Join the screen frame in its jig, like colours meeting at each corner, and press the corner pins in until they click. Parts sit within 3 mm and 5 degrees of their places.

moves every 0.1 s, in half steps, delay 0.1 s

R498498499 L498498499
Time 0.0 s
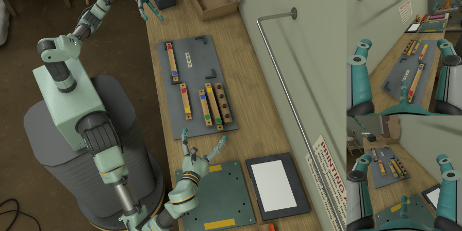C559 R514764381533525591583538459142t500418647i571541647m429541647e455806315 L472757544564529429431480430142t500582647i571459647m429459647e384782559

B500500496
B501502485
B501504470
B502505456
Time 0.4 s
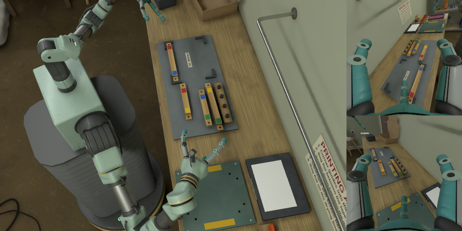C559 R512764376537525589581538456142t500418647i571541647m429541647e451806313 L476757542561529426428480433142t500582647i571459647m429459647e390781559

B502506443
B503508433
B503509426
B504509423
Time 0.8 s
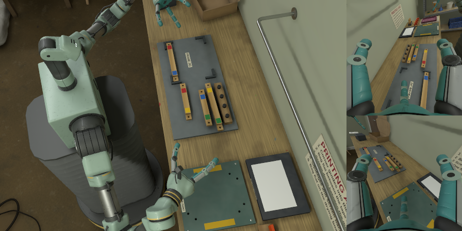C559 R504764361550525583574538444142t500418647i571541647m429541647e436806308 L493757530549529418419480445142t500582647i571459647m429459647e407781561

B504508422
B504508426
B503508432
B503507442
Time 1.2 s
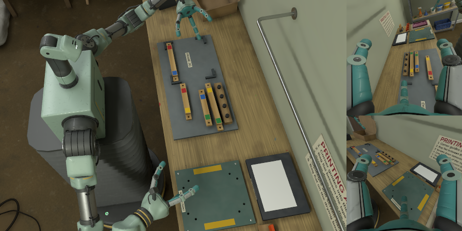C559 R486764340568525569558538428142t500418647i571541647m429541647e405806305 L516757507528529408408480465142t500582647i571459647m429459647e442781556

B502505454
B501504468
B500502483
hold
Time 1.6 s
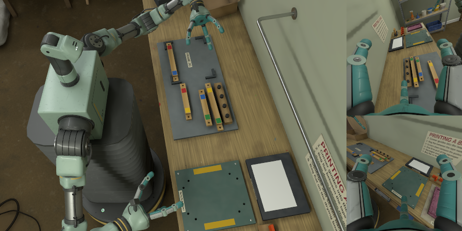C559 R477764333575525562551538423142t500418647i571541647m429541647e393806306 L523757496519529406405480475142t500582647i571459647m429459647e455781552

hold
hold
L495502496504500500500t500498500i498501500m502501500
L490508493509500500500t500490500i491505500m509505500
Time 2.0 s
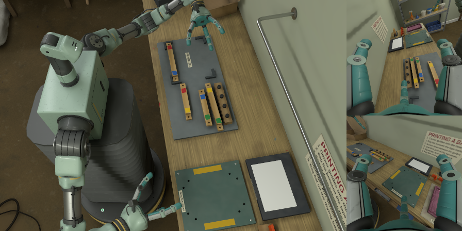C559 R477764333575525562551538423142t500418647i571541647m429541647e393806306 L523757496519529406405480475142t500582647i571459647m429459647e455781552

L486514487518500499500t500488500i490506500m510506500
L480516485525498498500t500489500i490506500m510506500
L480520480534498497500t500493500i491505500m509505500
L478520480541496496500t500494500i490506500m510506500
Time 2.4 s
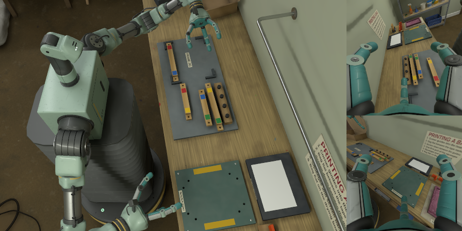C559 R477764333575525562551538423142t500418647i571541647m429541647e393806306 L521760494520539410405483472119t500568647i558466647m442466647e454780554

L479522478546494494500t500495500i490506500m510506500
L477522477550494491500t500494500i490505500m510505500
L476524476554492491500t500493500i490506500m510506500
L476524476557492490500t500492500i490506500m510506500
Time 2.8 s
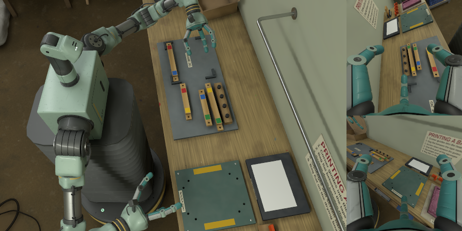C559 R477764333575525562551538423142t500418647i571541647m429541647e393806306 L518765490524560424406495466096t500560647i546473647m454473647e454774556

L476524476558492488500t500492500i490506500m510506500e516456503
L476526476558490486500t500492500i490506500m510506500e525458493
L474528475557490484500t500491500i490506500m510506500
L473530473557490484500t500492500i494503500m506503500
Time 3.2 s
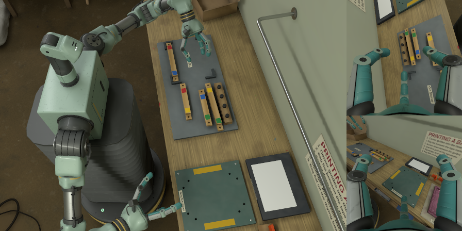C559 R477764333575525562551538423142t500418647i571541647m429541647e393806306 L515770487532579447408512462071t500550647i535480647m465480647e457767556

L472534470556492481500t500489500i495503500m505503500
L469542467555492480500t500488500i496502500m504502500
L463554464549494478500t500491500i499501500m501501500
L460564461539498480500t500493498i488507496m512507496
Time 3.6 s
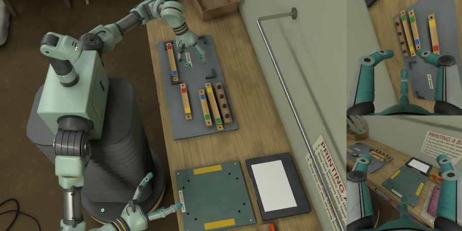C559 R477764333575525562551538423142t500418647i571541647m429541647e393806306 L512776483540587471411529464055t500538647i530483647m470483647e460762554

L465574461525504489500t500496500i499501500m501501500
L471580461509510500500t500492498i491505497m509505497
L470580465497512512500t500499500i505497501m495497501e499560487
L465580470492514523500t500501500
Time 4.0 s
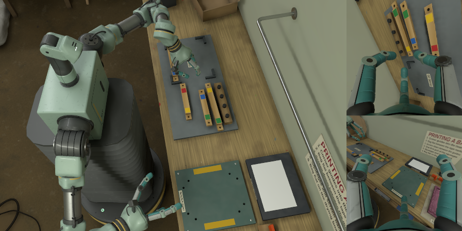C559 R477764333575525562551538423142t500418647i571541647m429541647e393806306 L507787477545587482413539471041t500531646i523487645m477487645e464762551

L464580473494516534500t500503501
L469582476500516544500
L477582477510514546500
L484578482519512546500
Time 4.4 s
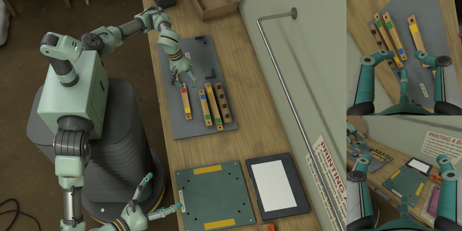C559 R477764333575525562551538423142t500418647i571541647m429541647e393806306 L501802472524594477404519478050t500533646i529484646m471484646e465772547

L489570484525510537500
L491564490530508531500
L494554493527506523500
L495544496526506516500
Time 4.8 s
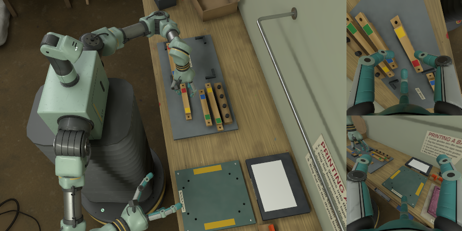C559 R477764333575525562551538423142t500418647i571541647m429541647e393806306 L499813470505599491401503484051t500533647i529483646m471483646e472771540

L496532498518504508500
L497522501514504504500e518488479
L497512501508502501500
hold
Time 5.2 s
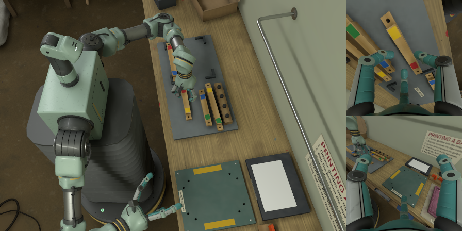C559 R477764333575525562551538423142t500418647i571541647m429541647e393806306 L499818470501600499401500487051t500533647i529483646m471483646e475770536

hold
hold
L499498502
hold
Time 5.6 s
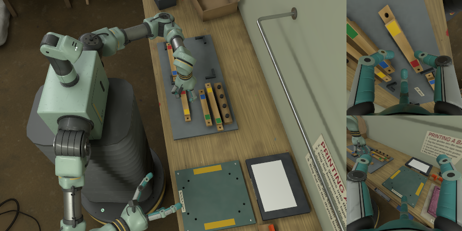C559 R477764333575525562551538423142t500418647i571541647m429541647e393806306 L499818470500600500401500487051t500533647i529483646m471483646e475770536

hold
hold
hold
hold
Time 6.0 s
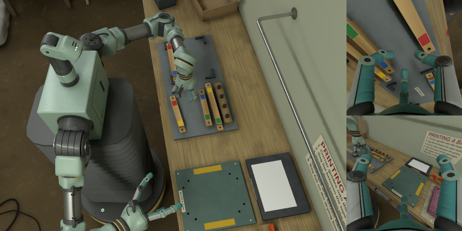C559 R477764333575525562551538423142t500418647i571541647m429541647e393806306 L499818470500600500401500487051t500533646i529483646m471483646e475770536

L491488492500496500500
L483480479500494500500
L472482464500490500500
L466490452500488500500
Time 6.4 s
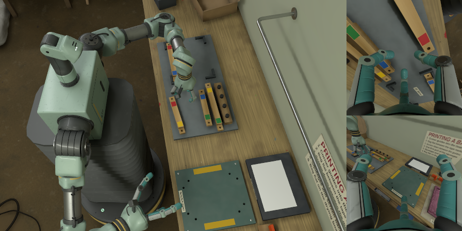C559 R477764333575525562551538423142t500418647i571541647m429541647e393806306 L498816468500600500401500484051t500533647i529483646m471483646e477769534

L466504457500488500500
L475514467
L483514484
L492508494
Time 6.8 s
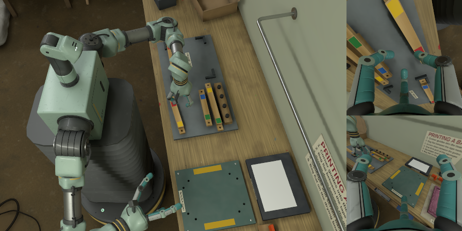C559 R477764333575525562551538423142t500418647i571541647m429541647e393806306 L493818462500600500402500479051t500533647i529483646m471483646e479771529

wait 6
L497496503
hold
hold
hold
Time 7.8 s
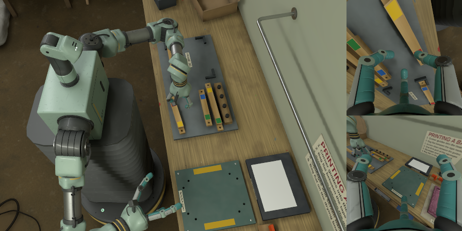C559 R477764333575525562551538423142t500418647i571541647m429541647e393806306 L493818461500600500402500479051t500533646i529483646m471483646e479772529

hold
L492488492500498500500
L487480479500496500500
L476482461499494502500e523486462
L470490448499494502500e527486453
L473504453500494500500e522496459
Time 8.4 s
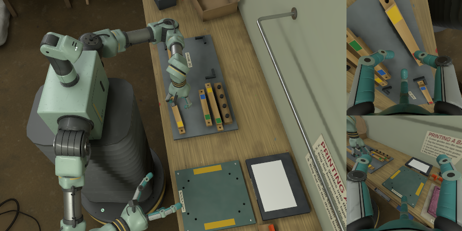C559 R477764333575525562551538423142t500418647i571541647m429541647e393806306 L492816459500600500403500477051t500533647i529483646m471483646e481771527

L478514464e514506469
hold
L492508492498498499500
L496502500
